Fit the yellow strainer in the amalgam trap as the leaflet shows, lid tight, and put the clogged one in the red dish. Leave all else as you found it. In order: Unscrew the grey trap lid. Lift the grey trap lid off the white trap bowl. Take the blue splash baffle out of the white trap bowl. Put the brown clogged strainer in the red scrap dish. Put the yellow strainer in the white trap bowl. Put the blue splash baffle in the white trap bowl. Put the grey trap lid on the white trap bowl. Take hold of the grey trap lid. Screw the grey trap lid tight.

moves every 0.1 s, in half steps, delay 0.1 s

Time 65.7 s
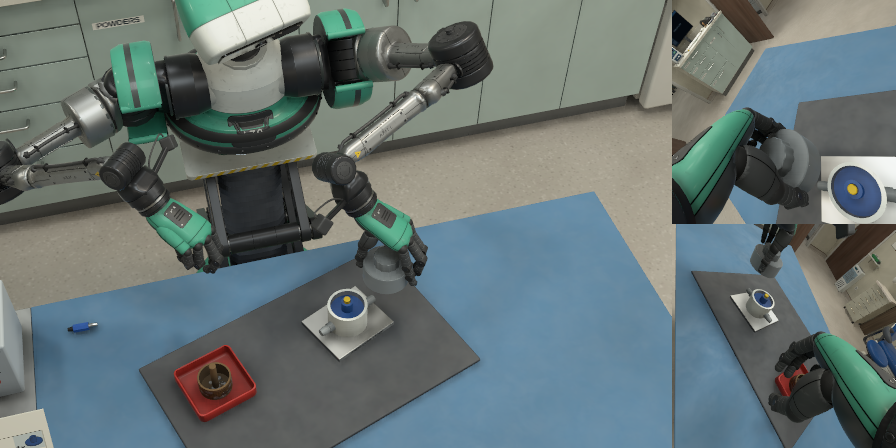C548 R435816521500600500590500457028t515525625i524568626m506568625r490540566l479539560e341801560 L514824519500600500404500529079t515501625i521403627m504411626r488408622l473407608e550763593

L426514477500422500500e382496429
L446518483500436500500e407506450
L472524491501452502500e448518469
L491524500501470502500
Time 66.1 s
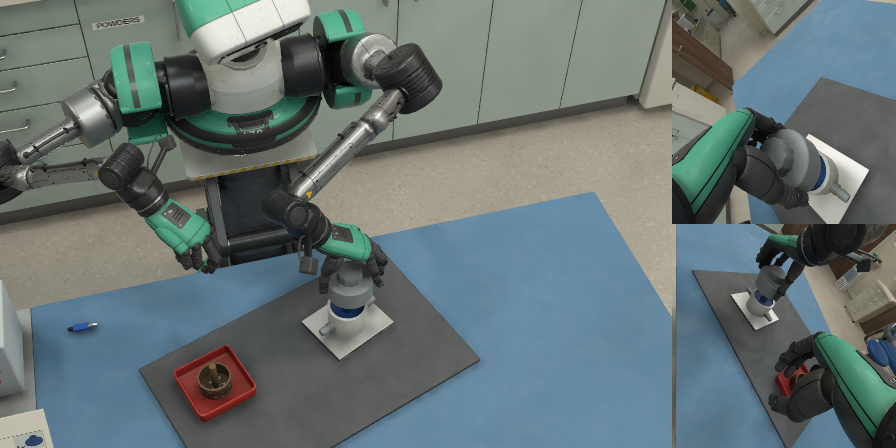C548 R434817521500600500590500457028t515525625i524568626m506568625r490540566l479539560e341801560 L500827515501600500403501476079t515501625i521403627m504411626r488408622l473407608e526763576

L500512500
hold
hold
L501498502
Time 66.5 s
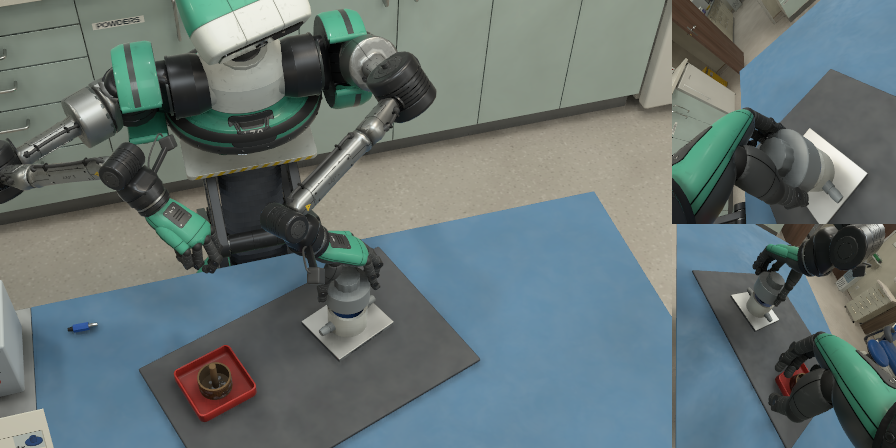C548 R435817521500600500590500457028t515525625i524568626m506568625r490540566l479539560e341801560 L499830515500600500405500467079t515501625i521403627m504411626r488408622l473407608e523765574

hold
L500500500
L502510499
L503522497
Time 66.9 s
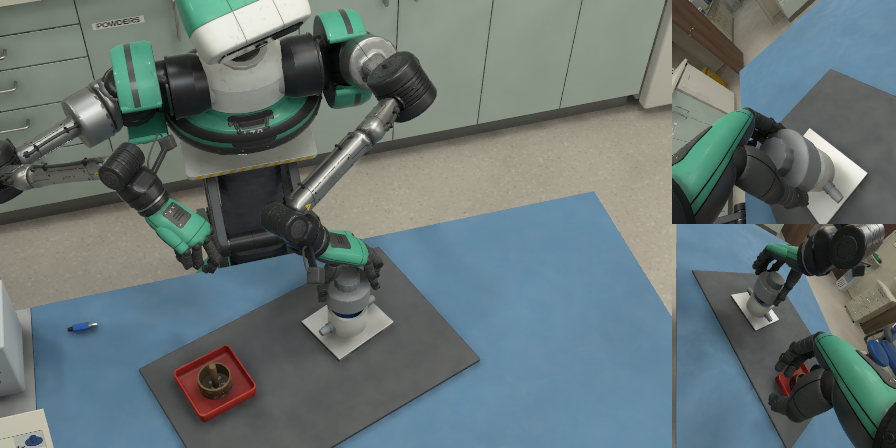C548 R435817521500600500590500457028t515525625i524568626m506568625r490540566l479539560e341801560 L499830515500600500405500468079t515501625i521404627m504411626r488408622l473407608e523765574

L503524497
L502520499
L500516500t500481502i500505501m501506500
L500514500
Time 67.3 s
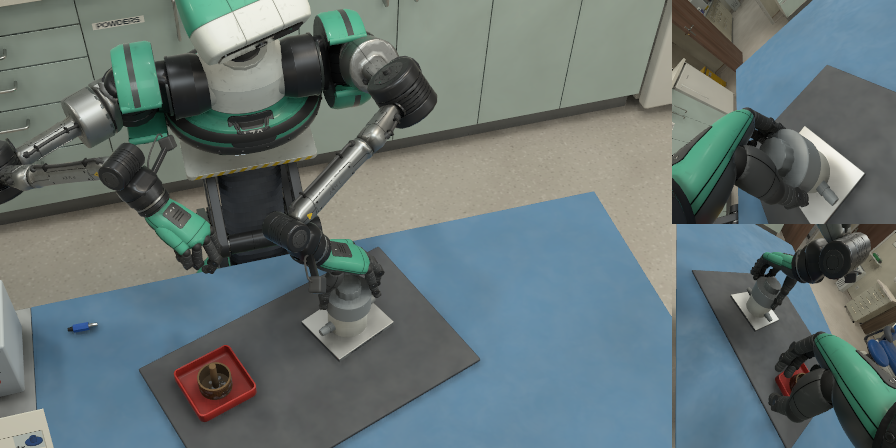C548 R435817521500600500590500457028t515525625i524568626m506568625r490540566l479539560e341801560 L500835514500600501405500468079t515501625i521404627m504411626r488408622l473407608e524768573

L501510502
L503508501500502500500
L503508501500518500500
L502508499500538500500
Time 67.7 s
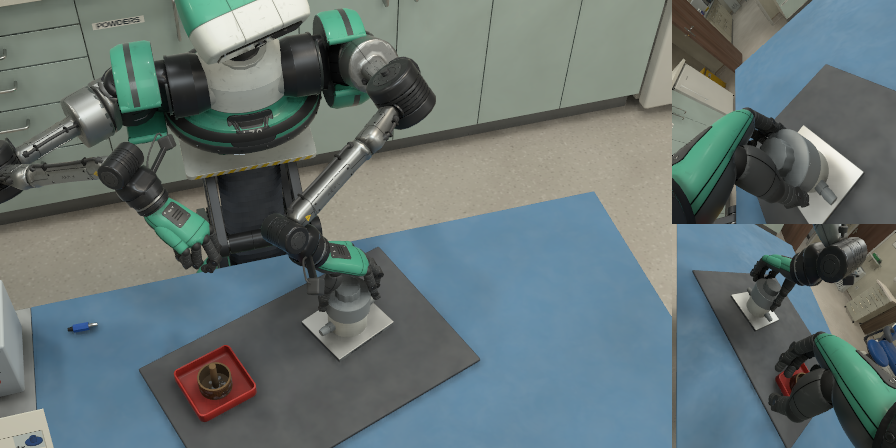C548 R434817521500600500590500457028t515525625i524568626m506568625r490540566l479539560e341801560 L500836514501600500405501470079t516502625i521404627m504411626r488408622l473407608e523768572

L500508500501564502500e528476523
L500508500501584502500
L500508500500600500500
L500508500500610500500e571484549
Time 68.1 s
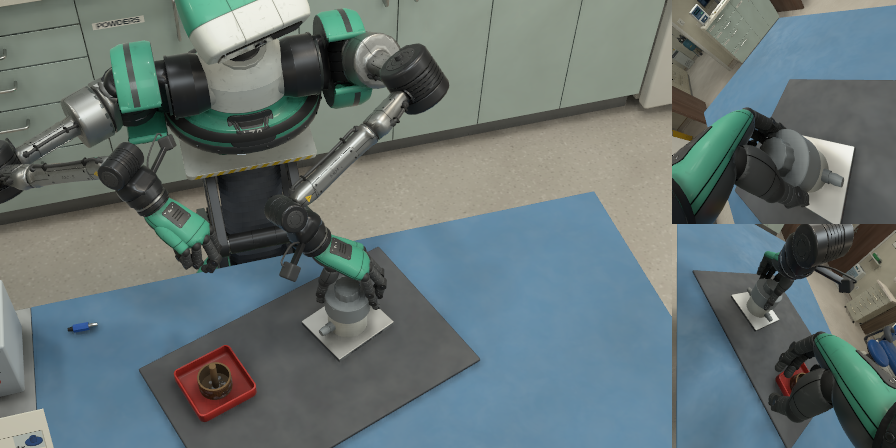C548 R434817521500600500590500457028t515525625i524568626m506568625r490540566l479539560e341801560 L499836514501600500402501520079t516502625i521404627m504411626r488408622l473407608e529764577

L499508503500614500500e582492559
L499508503500614500500e585506562
L500508504500612500500e586522564
L500506504501612502500t498482501i499504501m500507500e582532564
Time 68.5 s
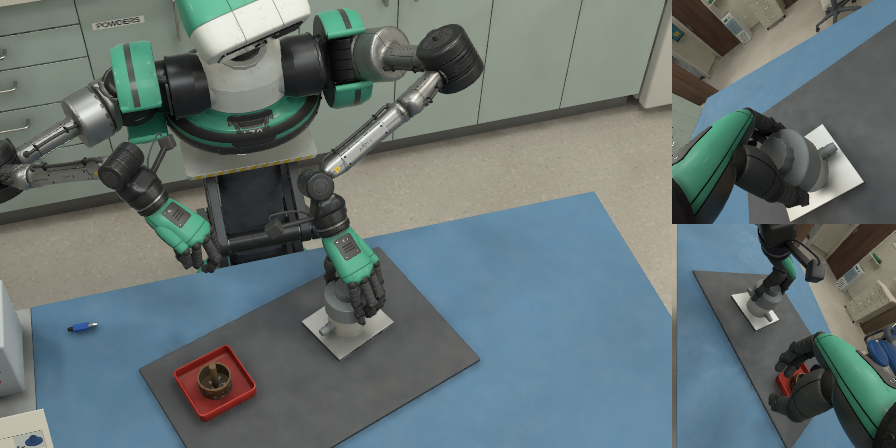C548 R435816521500600500590500457028t515525625i524568626m506568625r490540566l479539560e341801560 L499836514501600500449501586079t516501625i521404627m504410626r488408622l473407608e545762588

L500506504499606503500
L502506504498598501500e553538544
L502506504498590501500
L503506503498584501500i500507501m501510499
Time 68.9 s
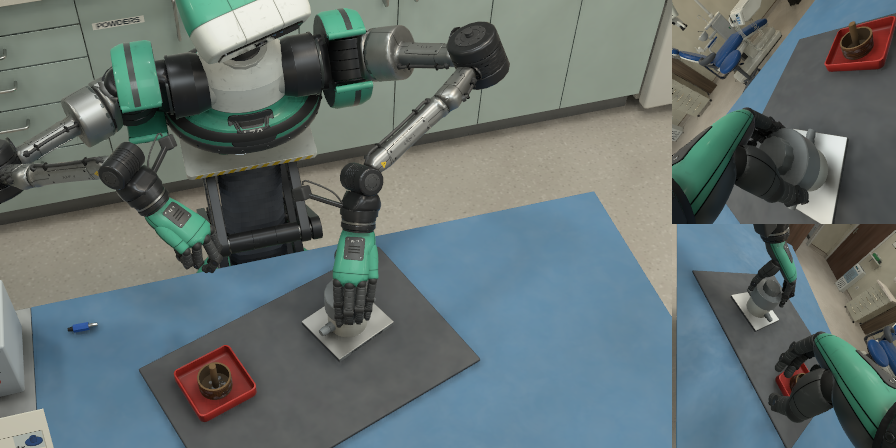C548 R435816521500600500590500457028t515525625i524568626m506568625r490540566l479539560e341801560 L498837515501600500521500598078t516499626i521402627m503409626r488408622l473407608e559769600

L503504501498582501500e526562504
L503504503500584500500
L505504502501588502500
L503504503501592502500t498484500m501512499r500501500l499500500
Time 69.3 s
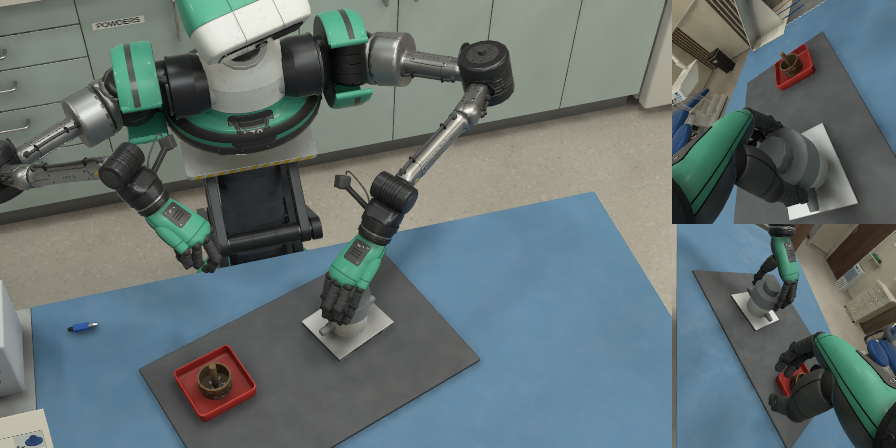C548 R435817521500600500590500457028t515525625i524568626m506568625r490540566l479539560e341801560 L498837515501600499574499567077t516498626i521405627m504408626r488408622l473407608e564780600

L503504503500600500500
L503504503500608500500
L505504502501614502500e437520423
L505504502500612500500
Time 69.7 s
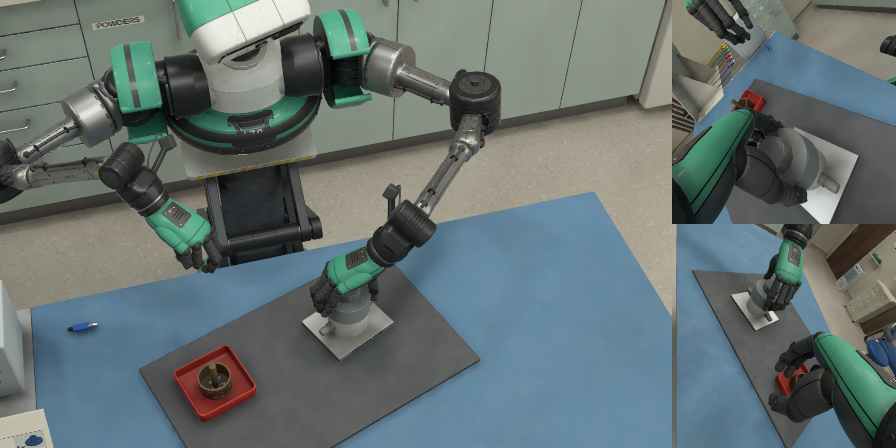C548 R435816521500600500590500457028t515525625i524568626m506568625r490540566l479539560e341801560 L499837515500600499600500499076t515498625i521405627m504408626r488409622l472409609e559789590

L503504503500604500500i500506501m501514499r500501500
L503504503502590499500
L503502501501570497500t501483500r500501500l500499500e437498458
L503502501501548497500
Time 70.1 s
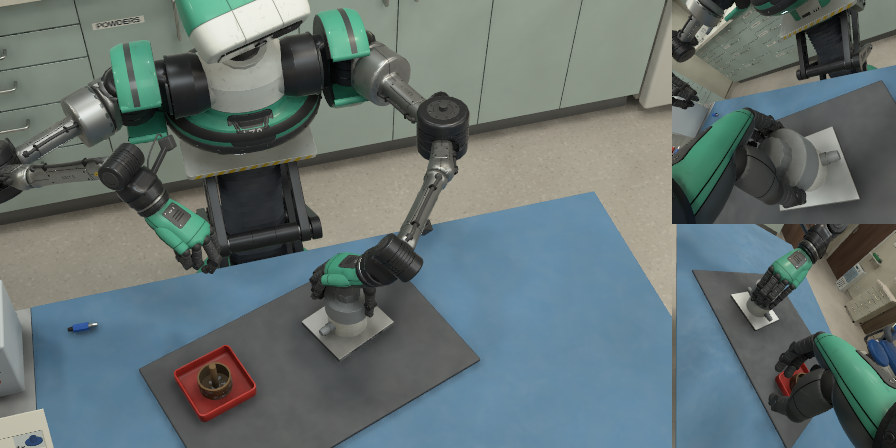C548 R435817521500600500590500457028t515525625i524568626m506568625r490540566l479539560e341801560 L499837515499600500575501433076t513499625i521406627m503409626r488410622l472409609e543792576

L503502503501526497500
hold
hold
L502502504500500500500t501487501i499502501m501509500
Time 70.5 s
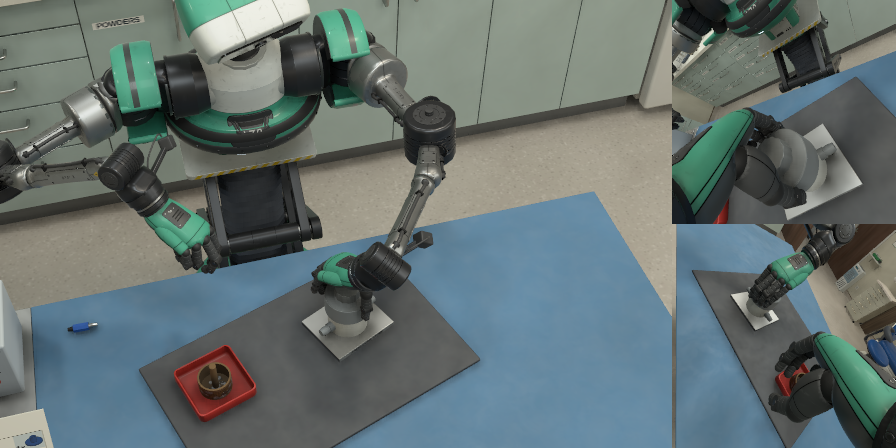C548 R435817521500600500590500457028t515525625i524568626m506568625r490540566l479539560e341801560 L499837515499600500563501422076t514499625i521407627m503409626r488410622l472408608e537791572

Lt500496500i500501500m500503500
Lt500501500i500501500m500499500r500499500
L503502501i500501500m500498500r500498500l500498499
Lt501500501m500497500r500497500
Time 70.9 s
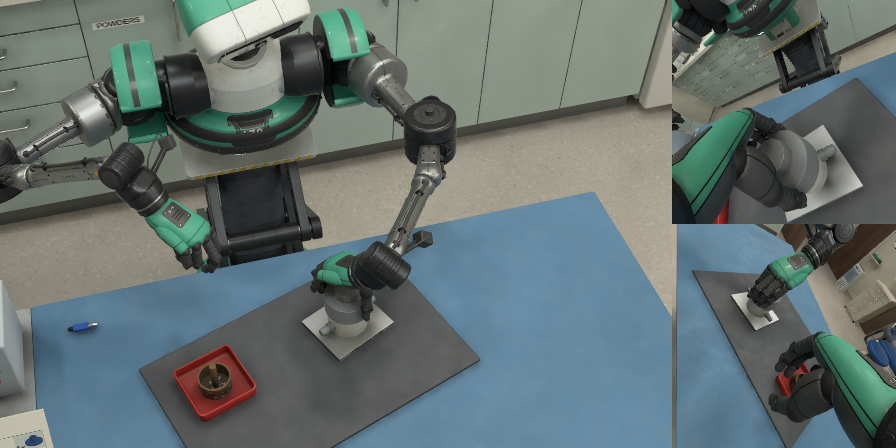C548 R435816521500600500590500457028t515525625i524568626m506568625r490540566l479539560e341801560 L499837516499600500563501422081t513503624i521404627m503409626r488409622l472408608e537791572

Lt501500501i500498500m500497500r500497500l500497499
Lt501504500i501495499m500492500r500492500l500494498
Lt502505500i501492498m501491500r500491500l500491496
Lt503505499i500492498r500492500
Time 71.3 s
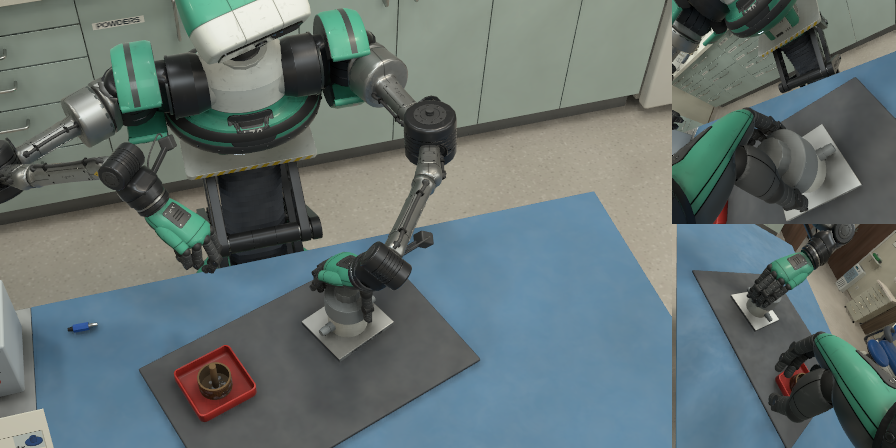C548 R435817521500600500590500457028t515525625i524568626m506568625r490540566l479539560e341801560 L500837516499600500563501422090t513506624i521400626m503402626r488402622l472403606e537791572

Lt501502499l500496498
L498496501500496500500t500501500i500498499m500499499
L495486498500478500500i500501500
L494478496500456500500i500503501
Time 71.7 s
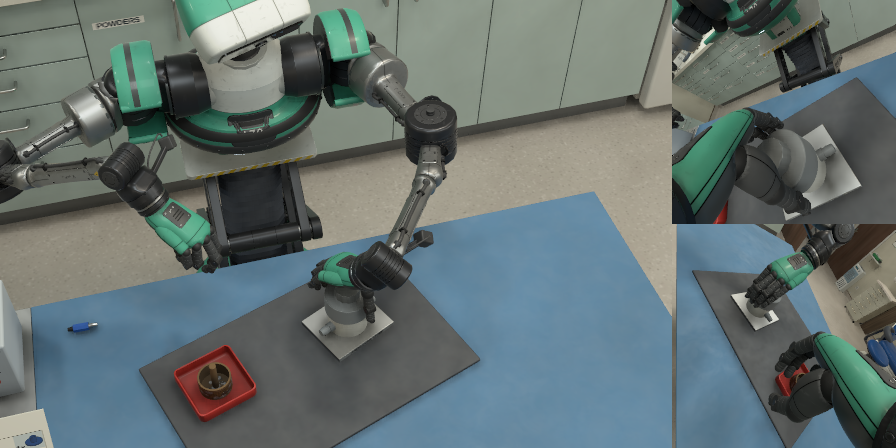C548 R435817521500600500590500457028t515525625i524568626m506568625r490540566l479539560e341801560 L499837516500600500565501424096t515510624i521395624m504398625r488397622l472398604e537791572

L495476498500432500500t500499500e554486537
L498482501500412500500e573482555
L500488500500398500500e582490568
L502496499501390502500e579492576
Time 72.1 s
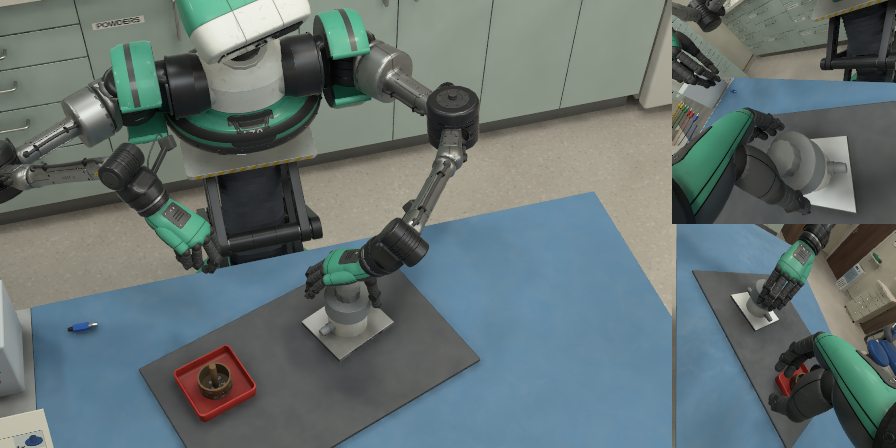C548 R435817521500600500590500457028t515525625i524568626m506568625r490540566l479539560e341801560 L498833515501600500595499469096t515509624i521397625m504397625r488397622l472398604e547788579

L502498499499388503500
L500496500499390503500e551468573
L498498501499398503500
R498500501e502498499 L498498501498406501500e514448546
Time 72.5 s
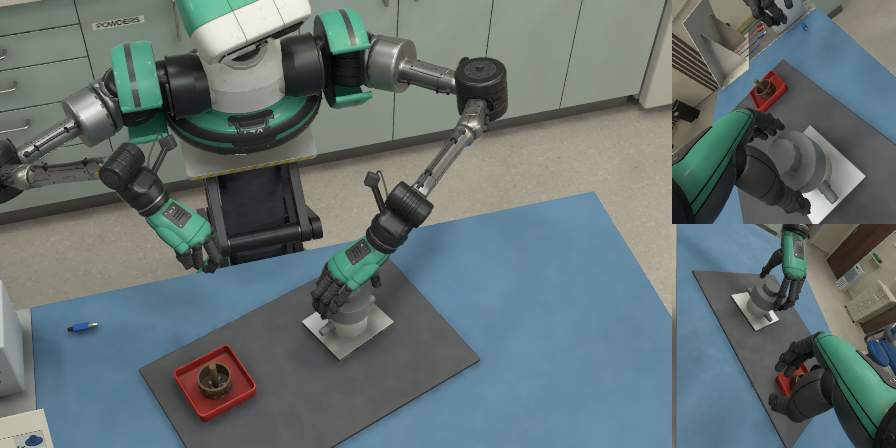C548 R435816521500600500590500457028t515525625i524568626m506568625r490540566l479539560e341801560 L499833514501600501588499548096t515509624i521397625m504397625r488397622l472398604e561785595

L498502501498412501500
L499500498498414501500e490446516
L500500500500414500500
L501500502502410499500e481472487
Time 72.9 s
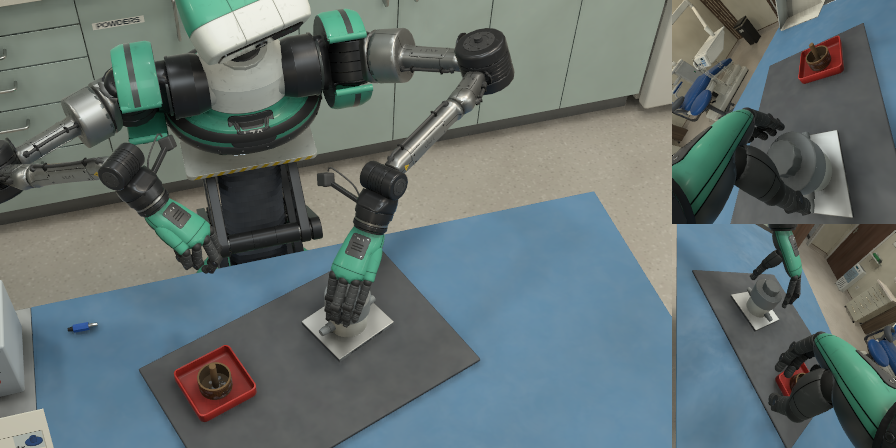C548 R435817521500600500590500457028t515525625i524568626m506568625r490540566l479539560e341801560 L498833514500600500539500592096t515509624i521397625m504397625r488397622l472398604e563774602

L502500499500404500500
L501500497500398500500
L502500499501392497500
L502500499501388497500
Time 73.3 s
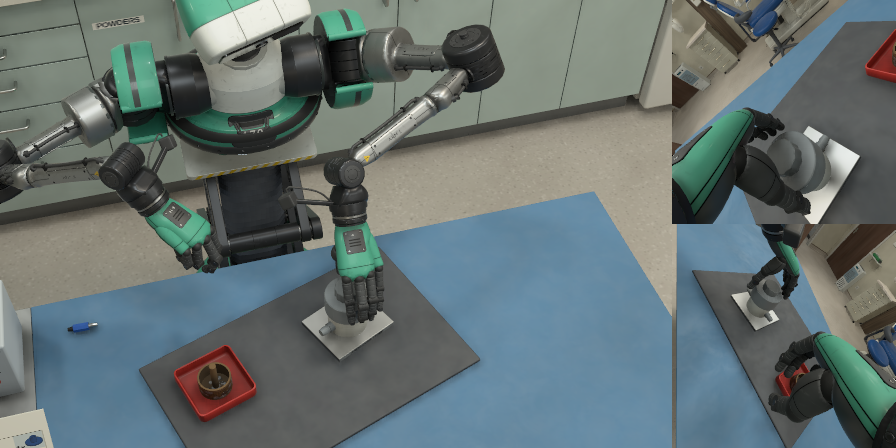C548 R435817521500600500590500457028t515525625i524568626m506568625r490540566l479539560e341801560 L499833514499600500468499595096t515509624i521397625m504397625r488397622l472398604e556768596

L500500500501386497500e415478433
L501500502504388498500e411482439
L502500504504388498500e411492444
L500504504504394498500
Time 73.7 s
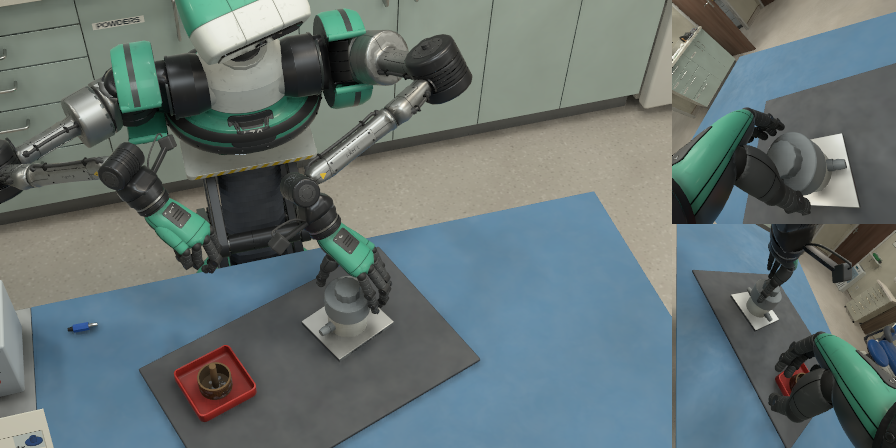C548 R435817521500600500590500457028t515525625i524568626m506568625r490540566l479539560e341801560 L499833514499600500408499540096t515509624i521397625m504397625r488397622l472398604e540763583

L499510503501404497500
L499520503502424499500
L501524502502444499500e468528473
L501518502502468499500e480516485
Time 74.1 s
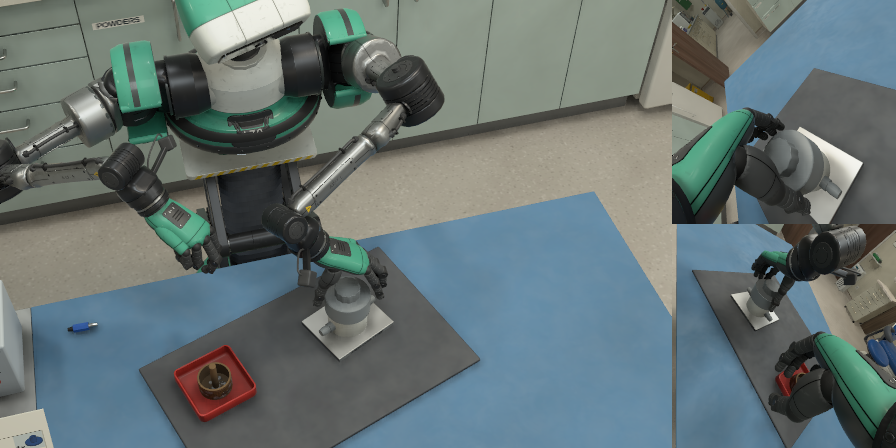C548 R435817521500600500590500457028t515525625i524568626m506568625r490540566l479539560e341801560 L499836515500600500403500476096t515509624i521397625m504397625r488397622l472398604e527768574

Le491504495
hold
L500500500500500500500
L500500500
Lt500498500i500502500m500502500l500501500
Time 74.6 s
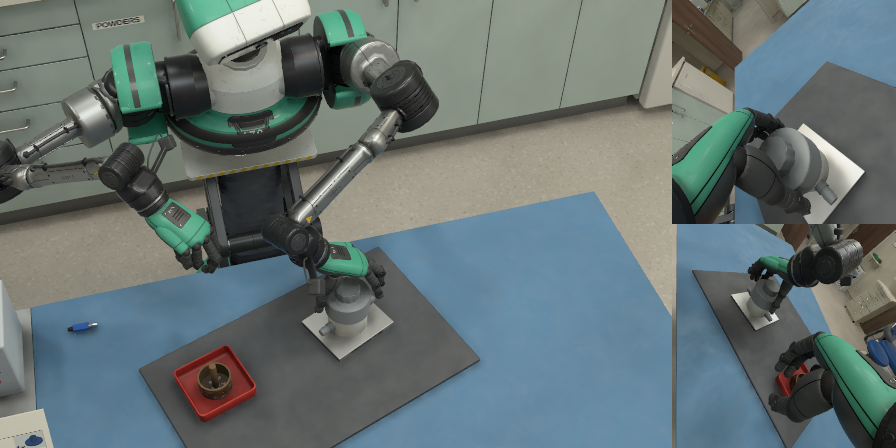C548 R435817521500600500590500457028t515525625i524568626m506568625r490540566l479539560e341801560 L499838515500600500405500467096t515509624i521397625m504397625r488397622l472398604e524770572

Lt500493500i500506500m500506500r500504500l500504502
Lt500493500i500506500l500501501
Lt500493500i500505500m500506500r500504500l500499500
Lt500498500i500505500m500506500r500504500l500502501
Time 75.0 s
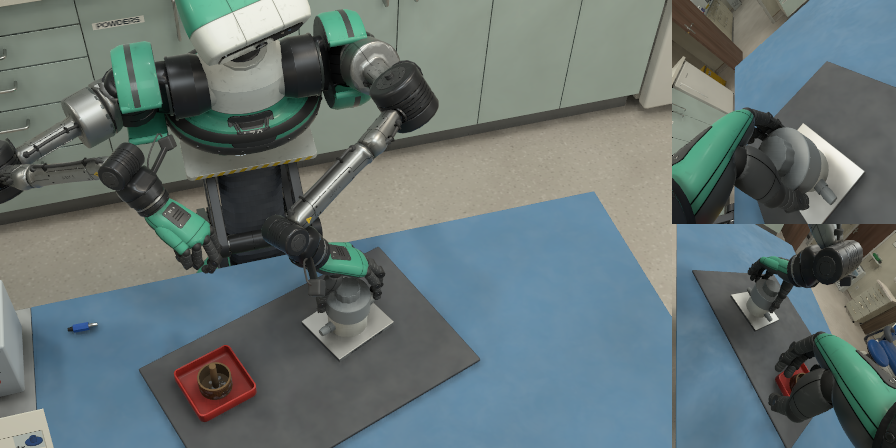C548 R435817521500600500590500457028t515525625i524568626m506568625r490540566l479539560e341801560 L499838515500600500406500467085t515503624i521403625m504402625r488400622l472400605e524770572

Li500506500m500505500r500504500l500504502
Li500505500m500505500r500504500
Li500501500m500505500r500504500l500503501
Lm500505500r500504500l500504502
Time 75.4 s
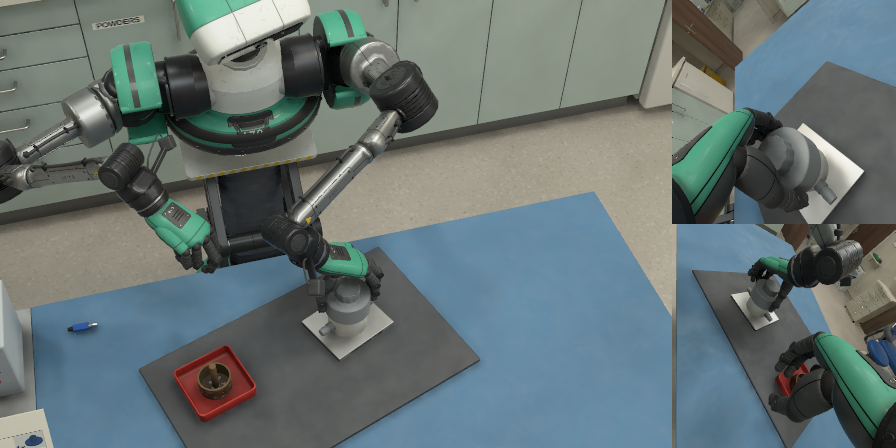C548 R435817521500600500590500457028t515525625i524568626m506568625r490540566l479539560e341801560 L499838515500600500406500467078t515502624i521409625m504410625r488405622l472404606e524770572

Lt500491501i500504500m500501500r500507500l500506502
Lt500482501i500509500m500503500r500508500l500508502
Lt501473500i500513500m500505500
Lt501472500i499513501m500507500
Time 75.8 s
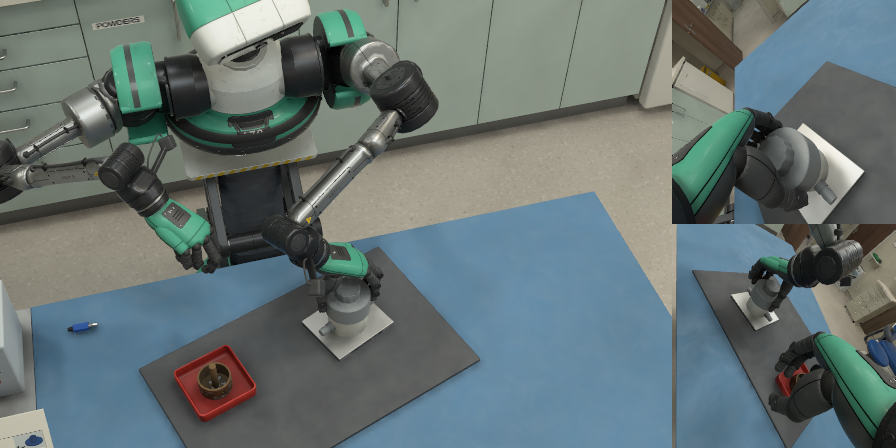C548 R435817521500600500590500457028t515525625i524568626m506568625r490540566l479539560e341801560 L499838515500600500405500467076t515501624i521410625m504410625r488414622l472412609e524770572

L501500502500514500500i499514500
L503502501500532500500t501474499
L503502501500556500500t500475499
L503502501500576500500e540474530
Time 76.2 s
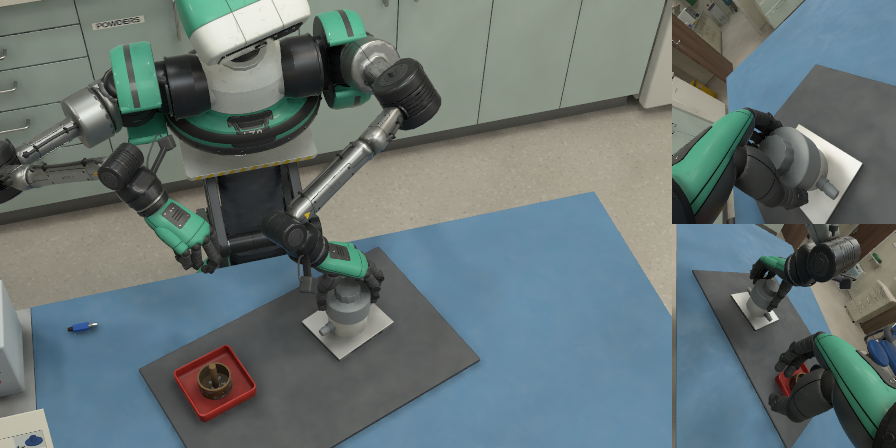C548 R434817521500600500590500457028t515525625i524568626m506568625r490540566l479539560e341801560 L499838514500600500401500483075t516500624i521410625m504410625r488415622l472413609e526769573

L503502501500592500500
L503502501500604500500
L502502499498608501500e576488556
L502502499498610501500
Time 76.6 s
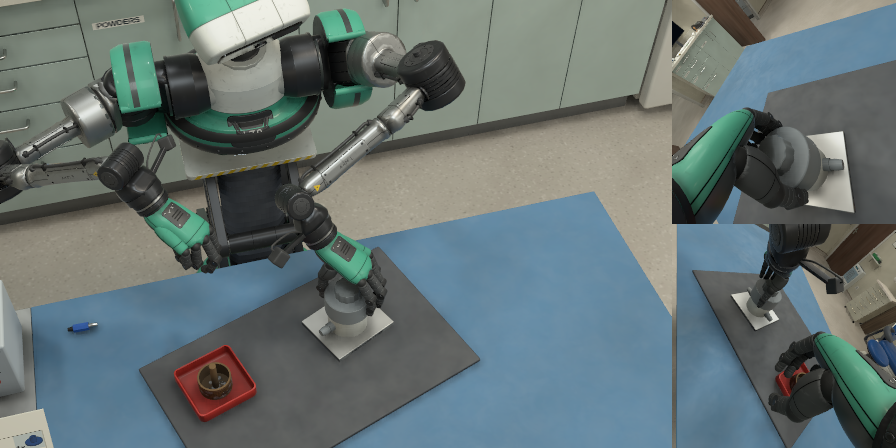C548 R434817521500600500590500457028t515525625i524568626m506568625r490540566l479539560e341801560 L499838514500600500413500550075t516499624i521409625m504410625r488415622l472413609e537765580

L503502501500610500500
L500502500500610500500t498475499e577522564
L500502500498606501500
L501500502498602501500
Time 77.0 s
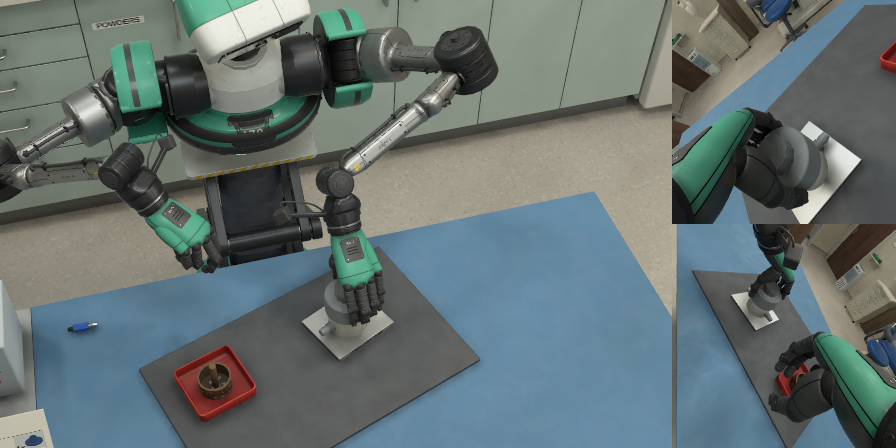C548 R435817521500600500590500457028t515525625i524568626m506568625r490540566l479539560e341801560 L499838514501600501476499597075t516499624i521409625m504410625r488415622l472413609e553766593

L501500502498598501500e545536541
L502500499498590501500
L502500499498586501500i500516500m501509499
Re500498500 L502498499499586503500e519574494
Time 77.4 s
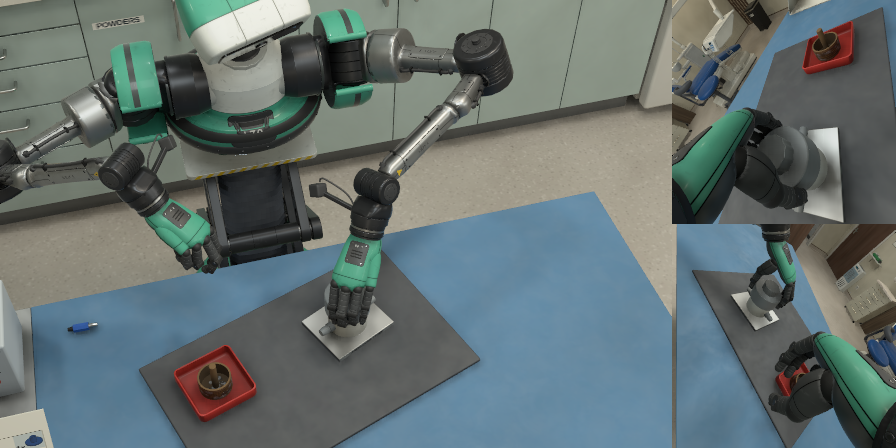C548 R435817521500600500590500457028t515525625i524568626m506568625r490540566l479539560e341801560 L499838515501600501544499590075t516499624i521409625m504409626r488415622l472413609e562774601

L502498499499586503500e510588478
L503500501498590501500
L503500501498600501500
L501500502500608500500
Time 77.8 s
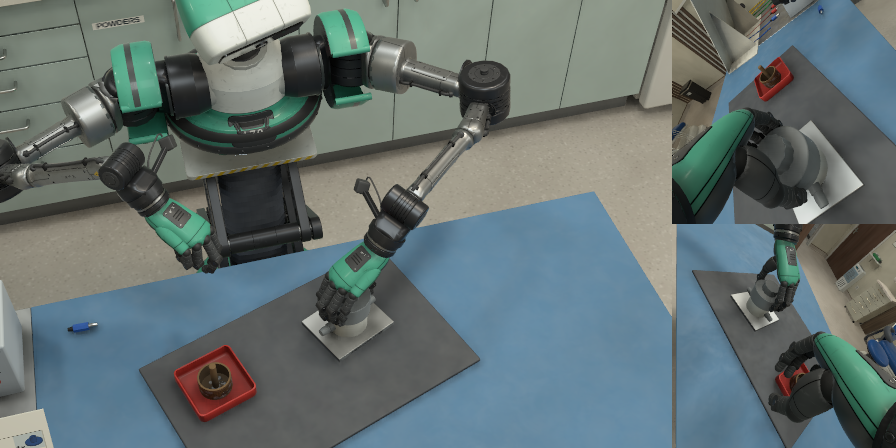C548 R435817521500600500590500457028t515525625i524568626m506568625r490540566l479539560e341801560 L499838515501600500590499544075t515498624i522408625m504409625r488415622l472413609e564788597

L501500502501610502500
L501500502501604502500r500503500
L501500502500594500500e429500436
L501498502500578500500e435486448
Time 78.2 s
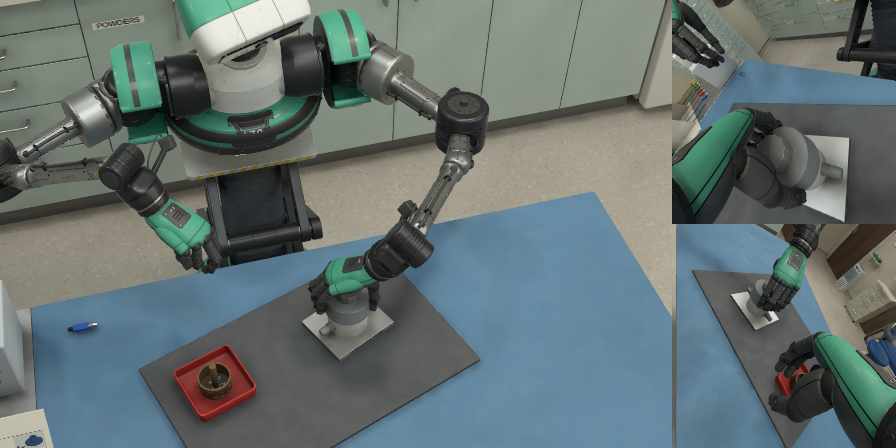C548 R435817521500600500590500457028t515525625i524568626m506568625r490540566l479539560e341801560 L499839515500600500595500468075t514498624i522409625m504409625r487415622l472413609e552795582

L501498502500558500500
L501498502500538500500
Lt502476500i499516500
L501498502500504500500
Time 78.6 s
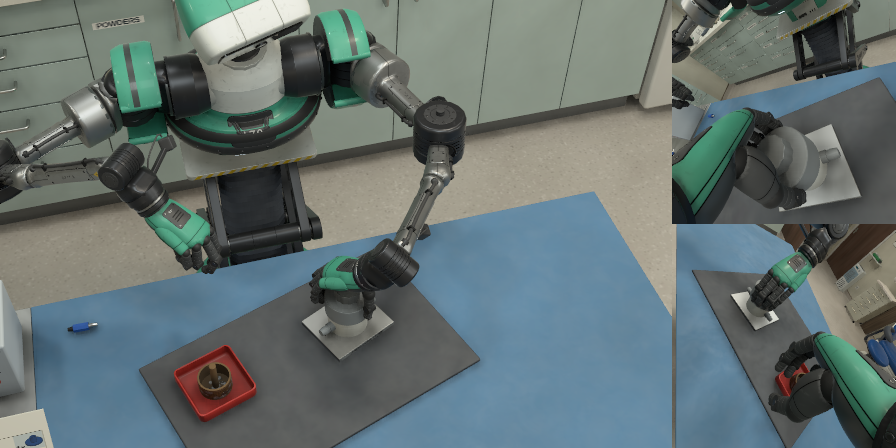C548 R435817521500600500590500457028t515525625i524568626m506568625r490540566l479539560e341801560 L499838515500600500576500435075t514498624i522409625m504409625r487415622l472413609e541793574

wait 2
Lt501487501i499509501m500505500r500501500
Lt500499500i500501500m500501500r500501500
Lt500501500i500499500m500499500r500499500l500499500
Lt500501500i500498500m500498500r500498500l500498500
Lt500501500i500498500m500498500r500497500l501500500
Lt500502500i500498500m500497500r500497500l500498500
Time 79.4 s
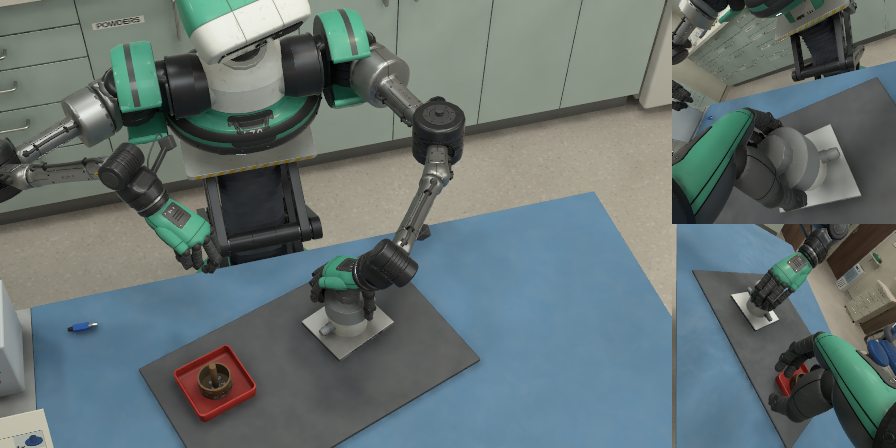C548 R435817521500600500590500457028t515525625i524568626m506568625r490540566l479539560e341801560 L499838515500600500576500435079t514501624i521406625m504407625r487414622l472412609e541793574

Lt501507500i500493500m500493500r500489500l500493498
Lt501508500i500495501m500491500r500487500l500488495
Lt501505500i500496500r500488499l500490496
Li500497500r500493499l499493497
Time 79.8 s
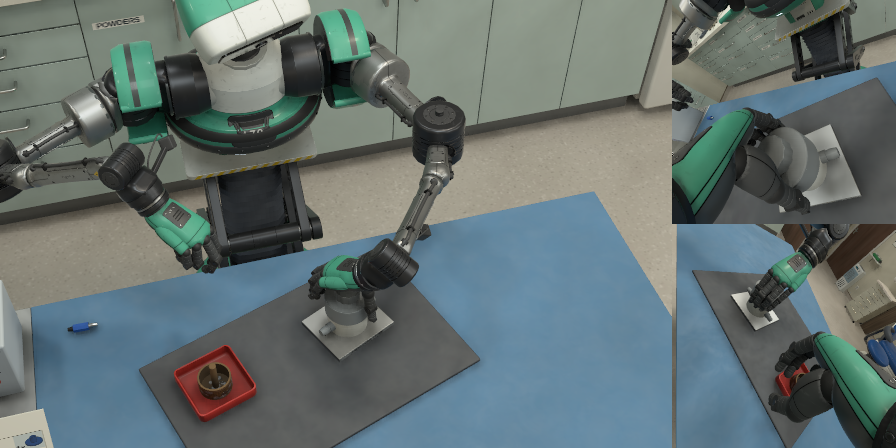C548 R435817521500600500590500457028t515525625i524568626m506568625r490540566l479539560e341801560 L499838515500600500576500435095t515509624i521400626m504398626r487401622l473404606e541793574

L498494501500492500500l499496498
L498482501500474500500
L498474501500452500500e540486530
L500476500500430500500e558486546
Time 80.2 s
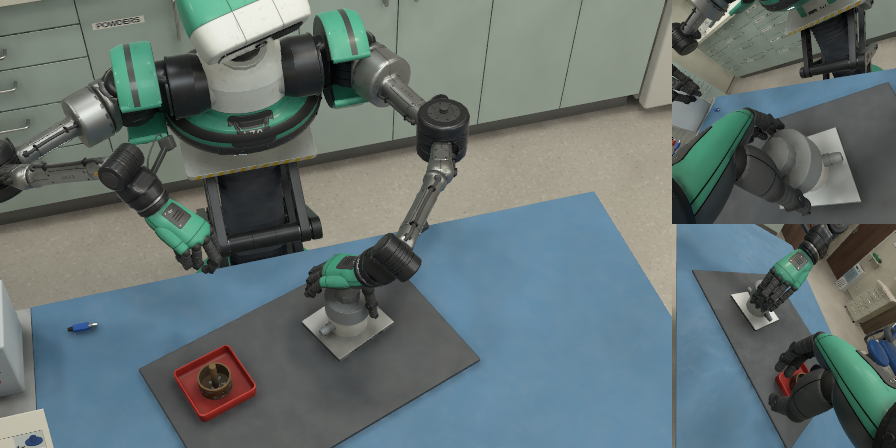C548 R435817521500600500590500457028t515525625i524568626m506568625r490540566l479539560e341801560 L498836515500600500584500446096t515509624i521397625m504397626r487397621l472399604e543793575

L500482500500412500500e569490559
L502492499501400502500e572492571
L502496499499394503500e565482576
L500500500499392503500
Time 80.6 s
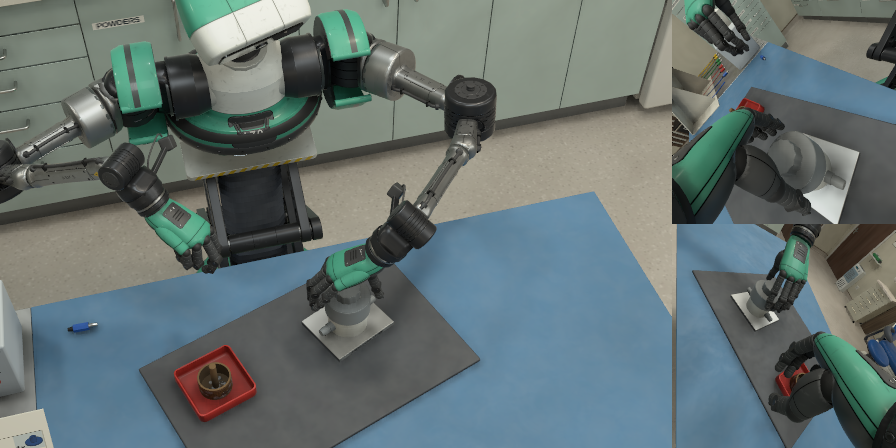C548 R435817521500600500590500457028t515525625i524568626m506568625r490540566l479539560e341801560 L499834514501600501600499510096t515509624i521397625m504397626r487397621l472399604e556790587

L498498501499396503500
L500498500498402501500e520460544
L500500500500408500500
L500500500500410500500
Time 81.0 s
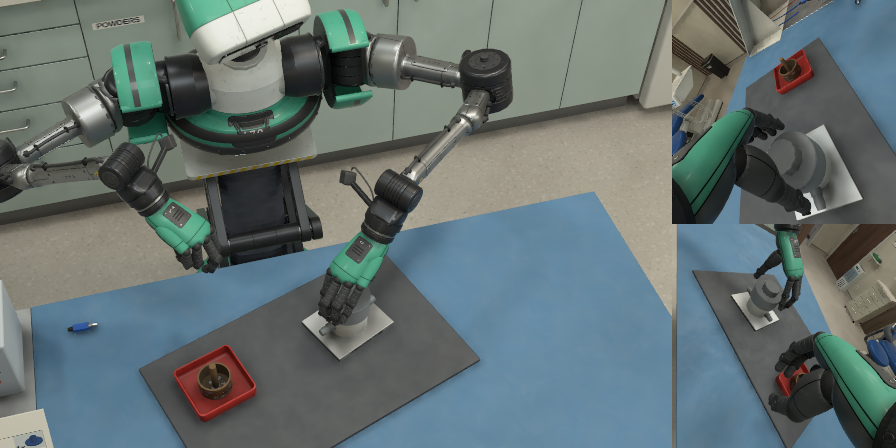C548 R435817521500600500590500457028t515525625i524568626m506568625r490540566l479539560e341801560 L499833514501600501566499575096t515509624i521397625m504397626r487397621l472399604e564784599

L500500500500410500500
L500498500500406500500e475456485
L500500500500398500500
L501500497499394498500
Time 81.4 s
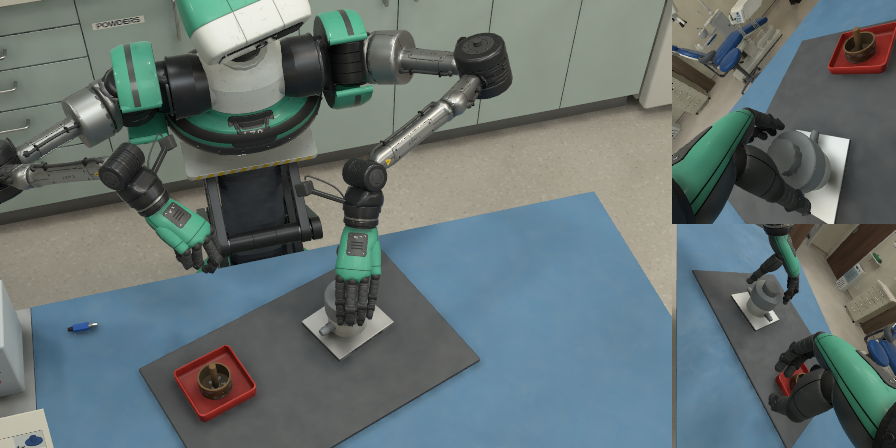C548 R435817521500600500590500457028t515525625i524568626m506568625r490540566l479539560e341801560 L499833514499600501503499600096t515509624i521397625m504397626r487397621l472399604e562775600

L501500497501392497500e432462438
L502498499501392497500
L501498502501392497500
L502502504504390498500e419494438
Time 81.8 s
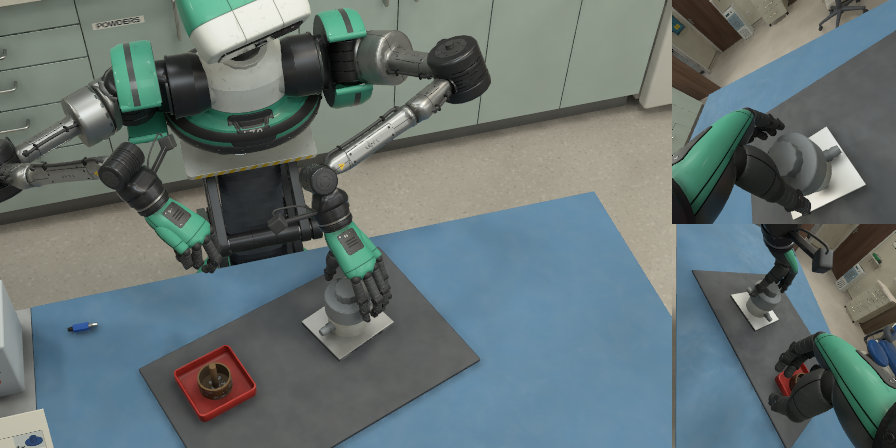C548 R435817521500600500590500457028t515525625i524568626m506568625r490540566l479539560e341800560 L499833514499600499430500572096t515509624i521397625m504397626r487397621l472399604e549768588

L501500502504390498500
L499504503504398498500e423506452
L497512503504408498500e431504463
L499516503502426499500e447510471
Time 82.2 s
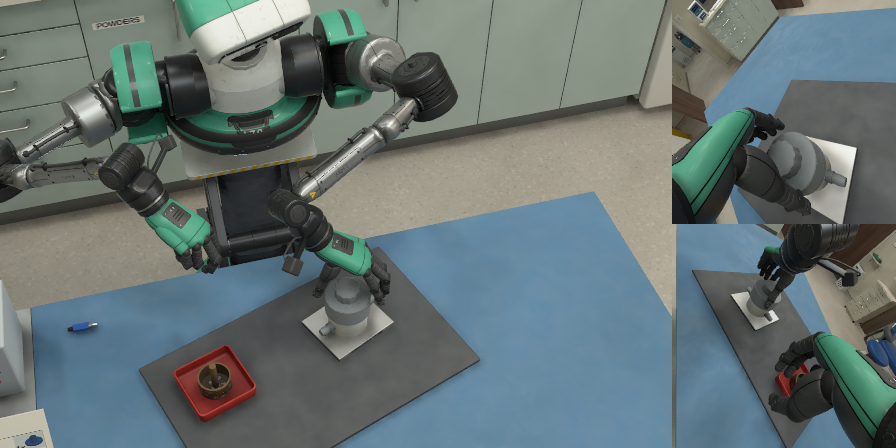C548 R435817521500600500590500457028t515525625i524568626m506568625r490540566l479539560e341801560 L500835515499600500400499502096t515509624i521397625m504397626r487397621l472399604e533768577

L499520503502446499500
L501520502502468499500
L502508499
hold
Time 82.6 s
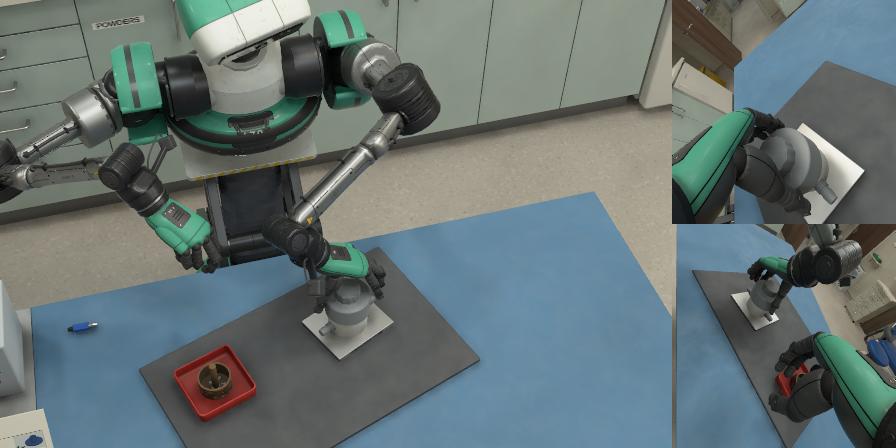C548 R435817521500600500590500457028t515525625i524568626m506568625r490540566l479539560e341801560 L499838515500600500406500467096t515510624i521397625m504397626r487397621l472399604e525771572

hold
Lt501498501
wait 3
L503502501i500501500r500501500l500501500
Lt500498501i500506501m500504500r500506500l500504502
